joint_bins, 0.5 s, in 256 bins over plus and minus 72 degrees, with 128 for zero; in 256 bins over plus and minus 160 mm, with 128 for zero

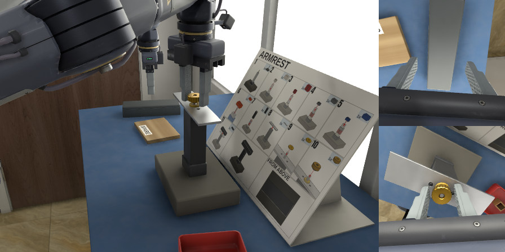R joints -3 69 60 53 -68 96 -162, 586 6 215, 0 0 -100, 50 -87 0, 38. L joints 24 52 0 54 -19 67 -27, 582 458 95, 0 0 -100, 17 99 0, 76. Torso joints 573. Base. Camera 368 -645 467, 27 87 -42, 95 -30 0

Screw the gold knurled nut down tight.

128 128 128 128 128 128 138 0 128 128 128 128 128 128 128 175 128 128 128 128
